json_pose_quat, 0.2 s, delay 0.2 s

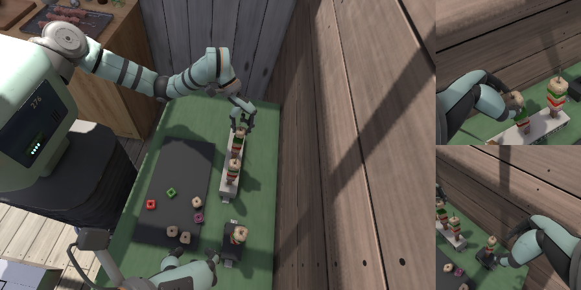R 545 -211 373, -8 41 -91, 98 18 0, 19, tips 13 17 104, 13 62 105, 5 36 62. L 602 139 232, 0 -46 -89, -100 1 -1, 12, tips 14 -22 104, 14 -56 105, 5 -38 53. Base. Camera 566 -229 751, -4 51 -86, 98 17 6
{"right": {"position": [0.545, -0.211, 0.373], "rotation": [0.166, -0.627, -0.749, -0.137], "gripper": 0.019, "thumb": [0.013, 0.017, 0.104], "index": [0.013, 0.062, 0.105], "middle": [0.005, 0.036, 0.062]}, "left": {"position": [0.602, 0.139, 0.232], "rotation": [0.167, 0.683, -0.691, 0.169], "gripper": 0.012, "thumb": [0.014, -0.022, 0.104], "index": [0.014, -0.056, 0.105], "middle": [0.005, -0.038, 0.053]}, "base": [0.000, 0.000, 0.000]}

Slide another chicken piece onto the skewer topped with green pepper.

{"right": {"index": [0.013, 0.061, 0.105], "middle": [0.005, 0.036, 0.061]}, "left": {"position": [0.603, 0.140, 0.200], "rotation": [0.167, 0.684, -0.690, 0.168], "gripper": 0.000, "thumb": [0.015, -0.040, 0.098], "index": [0.016, -0.037, 0.099]}}
